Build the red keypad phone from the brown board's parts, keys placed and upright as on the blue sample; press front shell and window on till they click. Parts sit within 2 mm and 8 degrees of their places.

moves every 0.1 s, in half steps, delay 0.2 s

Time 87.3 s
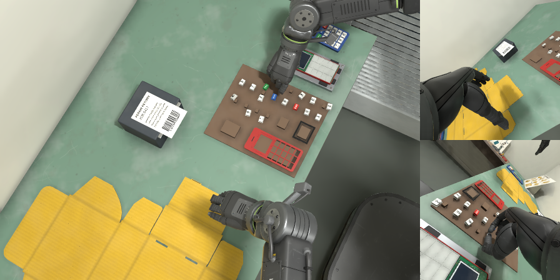C572 R520793379500600500453500412002t514528591i516549591m505537558r492535552l482534547e600732397 L493749291500600500588500453080t513510603i518411604m503410605r489410602l476412586e513694204

R518506579
R515520562
R511528538
R507526519
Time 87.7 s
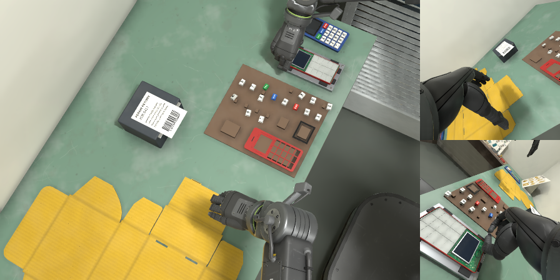C572 R523790392501600498453498412002t514528591i516549591m505537558r492534552l482534547e601731397 L493749291500600500588500453080t513510603i518411604m503410605r489410602l476412586e513694204

R502522505
R502516501
R501510498t501503499m500500499l500500499
R501506498
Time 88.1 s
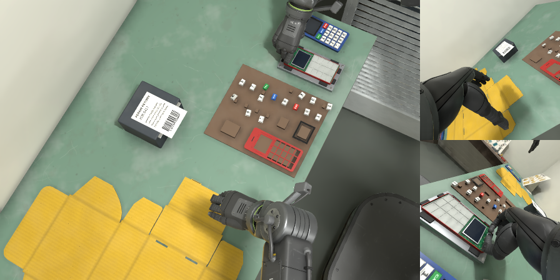C572 R524795398501600497453498412002t514528591i516549591m505537558r492534552l482534547e599734396 L493749291500600500588500453080t513510603i518411604m503410605r489410602l476412586e513694204

hold
hold
R504500497
hold
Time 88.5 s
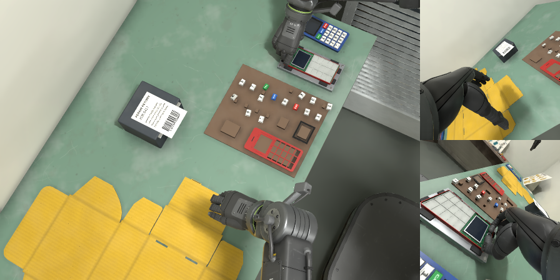C572 R524797398501600498453498412002t515528591i516549591m505537557r492534551l482534546e599735396 L493749291500600500588500453080t513510603i518411604m503410605r489410602l476412586e513694204

R505500498
hold
hold
hold
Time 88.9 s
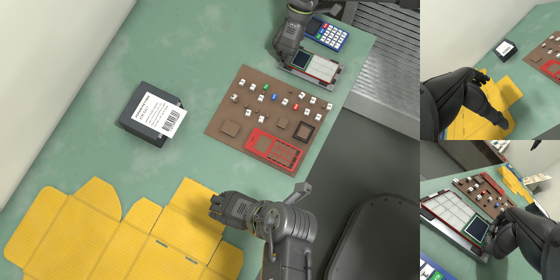C572 R524797398501600498453498412002t515528591i516549591m505537557r492534551l482534546e599735396 L493749291500600500588500453080t513510603i518411604m503410605r489410602l476412586e513694204

hold
hold
R503498499
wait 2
Rt500501500i500499500
Rt499500500i500499500
Rt500499500i500501500
Rt500498500i500502500
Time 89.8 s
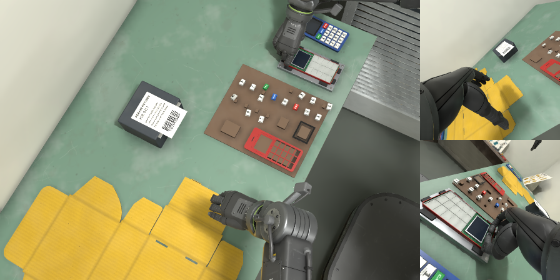C572 R524797398501600498453498412002t515528591i516549592m505537557r492534551l482534546e599735396 L493749291500600500588500453080t513510603i518411604m503410605r489410602l476412586e513694204

Rt501497500i500503500
R504498497t500499500i499503500m500500502r500500502l500500501
Rm500500504r500499502
Rr500499503l500500501
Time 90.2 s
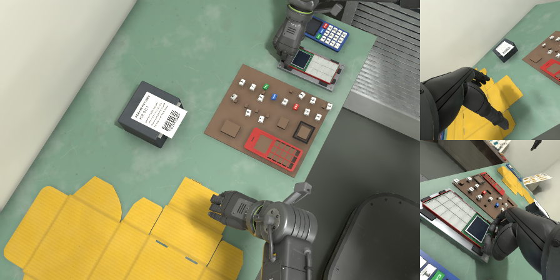C572 R524797398501600498453498412005t515526591i516551592m505537557r492534551l482534546e599735396 L493749291500600500588500453080t513510603i518411604m503410605r489410602l476412586e513694204

R503494499m500500503r500500502l500500501
R501488498r500500502l500500501
R498484495t500505500i501495500l501499503
R494482488504500502500
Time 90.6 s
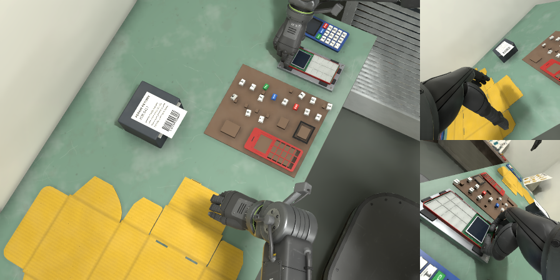C572 R524797398501600498453498412006t515526591i515552592m505536562r492534554l482534547e600735396 L493749291500600500588500453080t513510603i518411604m503410605r489410602l476412586e513694204

R492486485
R492492485504500502500t500500499i500499499
R493498488t500501499i500498499m500500498r500500498l500500498
Rt500498500i500499500m500500501r499500500l499500500
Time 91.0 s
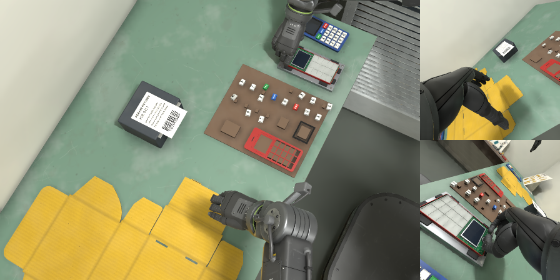C572 R523794396500600499453499412000t515531591i516548592m505536562r492534555l482533550e600733397 L493749291500600500588500453080t513510603i518411604m503410605r489410602l476412586e513694204

Rt500501499i500498499m500500499r500500499l500500499
Rt500501500i500500501m500500501r500500501l500500501
Rt500502499i500499499
Ri500499500m500500499r500501499l500500499
R503502499t500500501i500501500m500500501r500500501l500500501
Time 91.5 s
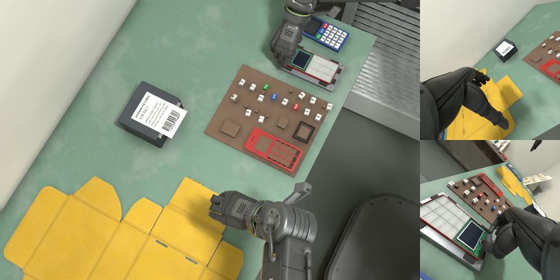C572 R522794395500600500453500412000t515532590i516546591m506536562r492533555l482533550e600733396 L493749291500600500588500453080t513510603i518411604m503410605r489410602l476412586e513694204

R503508499i500501501
R503512499r500500501l500500501
R503510499
R504506497
R506502496
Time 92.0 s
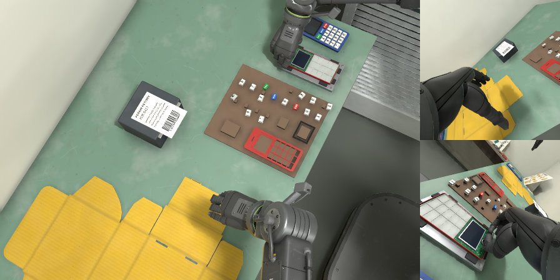C572 R522796395500600500453500412000t515532591i516547592m506536563r492534556l482533550e599734396 L493749291500600500588500453080t513510603i518411604m503410605r489410602l476412586e513694204

R509500495e501496503
R509498495e503492504
R507498495
hold
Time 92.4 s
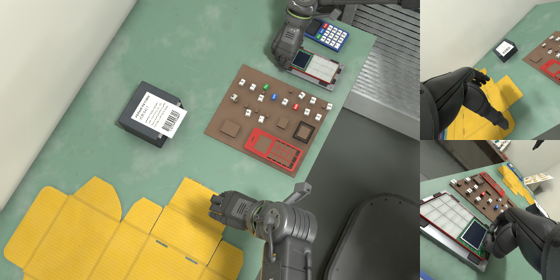C572 R523797395500600500453500412000t515532591i516547592m506536563r492534556l482533550e600734396 L493749291500600500588500453080t513510603i518411604m503410605r489410602l476412586e513694204

R506498496
hold
R505496498
R504492497
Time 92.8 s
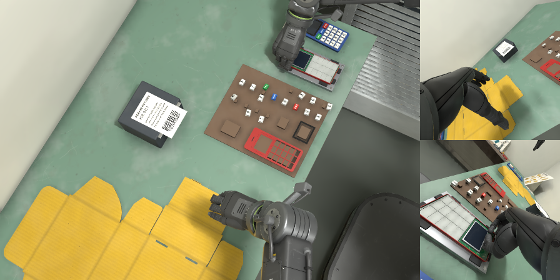C572 R524797394500600500453500412000t515532591i516547592m506536563r492534556l482533550e601733397 L493749291500600500588500453080t513510603i518411604m503410605r489410602l476412586e513694204

R503486499
R503478499
R503478499
hold
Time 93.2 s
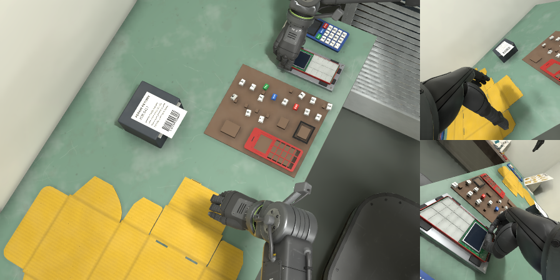C572 R524795394500600500453500412000t515532591i516547592m506536563r492534556l482533550e602733397 L493749291500600500588500453080t513510603i518411604m503410605r489410602l476412586e513694204

hold
hold
R501498498
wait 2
R504492487t500495500i499505500
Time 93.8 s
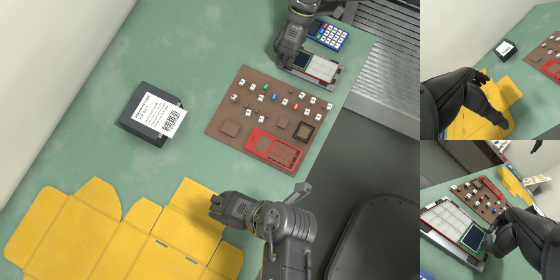C572 R524793394500600500453500412000t515532591i516547592m506536563r492534556l482533550e602732398 L493749291500600500588500453080t513510603i518411604m503410605r489410602l476412586e513694204

R507484472500498500500t500493500i499507500
R513482451
R516484430500496500500
R520490408500494500500
R523494396500494500500
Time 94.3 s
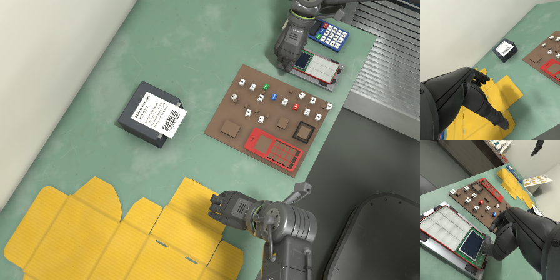C572 R525791391500600500453500412005t515527591i515552592m506536563r492534556l482533550e604731399 L493749291500600500588500453080t513510603i518411604m503410605r489410602l476412586e513694204

R523502391500494500500e507494503
R522508398
R519516418498496499500
R516520439498496499500
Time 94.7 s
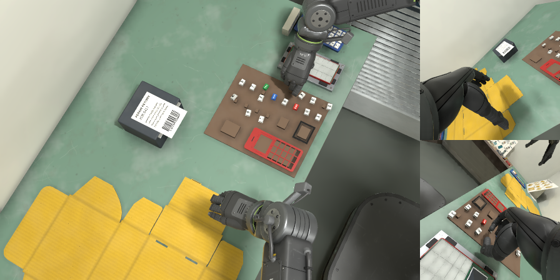C572 R528790373500600501456501410008t515525591i515554592m506536563r492534556l482533550e608730400 L493749291500600500588500453080t513510603i518411604m503410605r489410602l476412586e513694204

R509520462
R505516480
R503510493500500500500
R504506497
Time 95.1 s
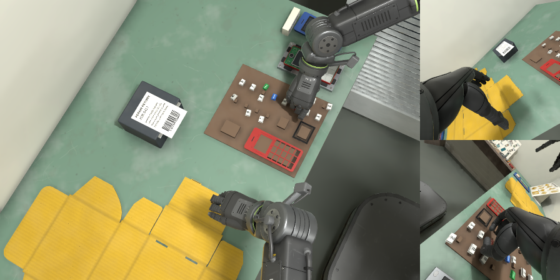C572 R531793361500600501458501409008t515525591i515554592m506536563r492534556l482533550e607731400 L493749291500600500588500453080t513510603i518411604m503410605r489410602l476412586e513694204

hold
hold
hold
R504506497
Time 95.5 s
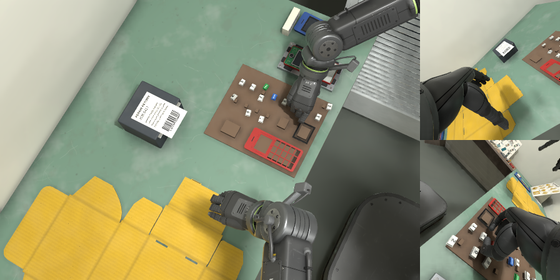C572 R531795360500600501458501409008t515525591i515554592m506536563r492534556l482533550e607731400 L493749291500600500588500453080t513510603i518411604m503410605r489410602l476412586e513694204

R506512496
R506514496
R504512500
R503510499
hold
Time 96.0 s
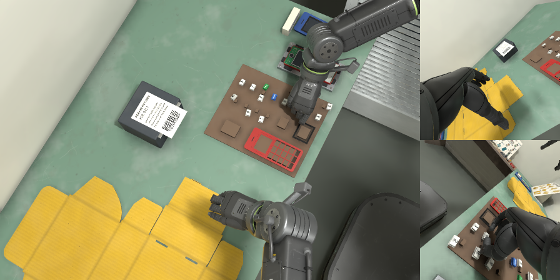C572 R532797360500600501458501409008t515525591i515554592m506536563r492534556l482533550e607732400 L493749291500600500588500453080t513510603i518411604m503410605r489410602l476412586e513694204

hold
hold
Rt500505500i501495500
hold
Ri501495500
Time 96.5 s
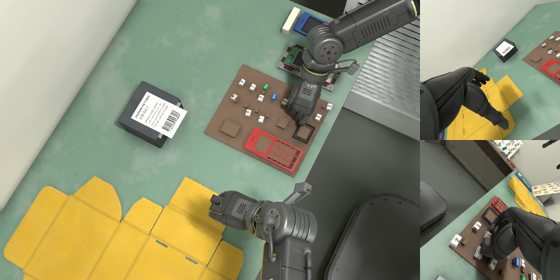C572 R532798360500600501458501409008t515525591i515554592m506536563r492534556l482533550e607733399 L493749291500600500588500453080t513510603i518411604m503410605r489410602l476412586e513694204

Rt500498500i500498500
R502500501t500500498i500497498m500500499r500500499l501500499
Rm500500497r500500498l501500498
R502498501t500503498i500497498r500500497
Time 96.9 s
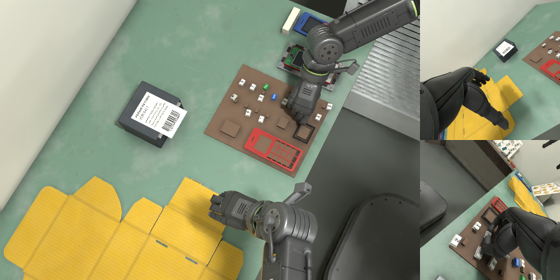C572 R532798360500600501458501409004t515528591i516551593m506536563r492534556l482533550e607733399 L493749291500600500588500453080t513510603i518411604m503410605r489410602l476412586e513694204

R503492499i500497499m500500497l500500498
R501484498m500500498r500500498l500500498
R501476498m500500498r500501498
R501476498
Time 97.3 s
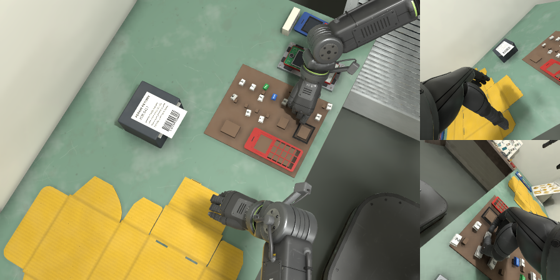C572 R532798360500600501458501409005t515526590i515549592m506536560r492534553l482533548e607733399 L493749291500600500588500453080t513510603i518411604m503410605r489410602l476412586e513694204

R503484499
hold
hold
hold
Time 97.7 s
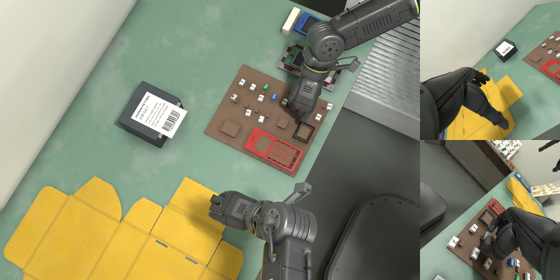C572 R532794360500600501458501409005t515526590i515549592m506536558r492535551l482533547e608731400 L493749291500600500588500453080t513510603i518411604m503410605r489410602l476412586e513694204

R505488507
R510478516497504501500
R523472535495506502500
R535472552494510504500e555484515
R548478572492510503500e564486515
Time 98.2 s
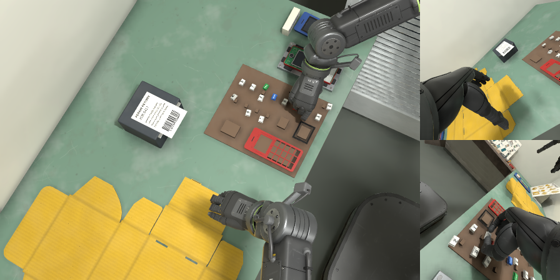C572 R532793361500600500458501409005t515526590i515549592m506536558r492535551l482533547e609731400 L492749291500600500588500453080t513510603i518411604m503410605r489410602l476412586e513694204

R554484586492510503500e569486513
R558496592492510503500
R555504588494510504500
R547514573495510502500
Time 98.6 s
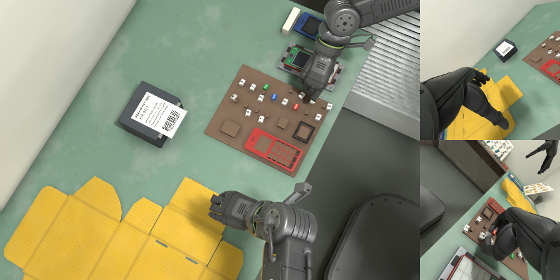C572 R539789372498600496453496412004t515526590i515549592m506536558r492535551l482533547e620728403 L493749291500600500588500453080t513510603i518411604m503410605r489410602l476412586e513694204

R538520556496506503500
R523524535497504501500
R513524519
R505520507
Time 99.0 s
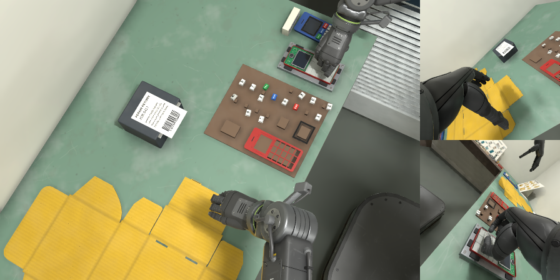C572 R548791386496600492448491415004t515526590i515549592m506536558r492535551l482533547e630728404 L493749291500600500588500453080t513510603i518411604m503410605r489410602l476412586e513694204

R504516502
R501510498
R501506498
hold
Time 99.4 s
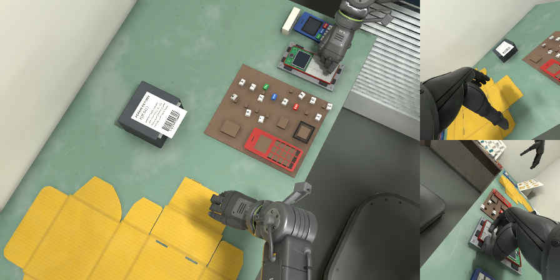C572 R550794389496600492447490416004t515526590i515549592m506536558r492535551l482533547e631730403 L493749291500600500588500453080t513510603i518411604m503410605r489410602l476412586e513694204

R501502498
hold
hold
hold
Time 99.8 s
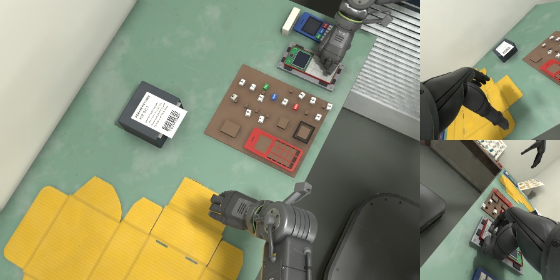C572 R550796389496600492447491416004t515526590i515549592m506536558r492535551l482533547e631730403 L493749291500600500588500453080t513510603i518411604m503410605r489410602l476412586e513694204

R502496496
R501494498
R503494499
hold
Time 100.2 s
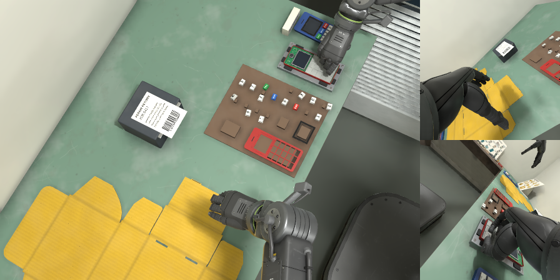C572 R550796389496600492447491416004t515526590i515549592m506536558r492535551l482533547e630730403 L493749291500600500588500453080t513510603i518411604m503410605r489410602l476412586e513694204

R503500499
hold
R500502500
hold
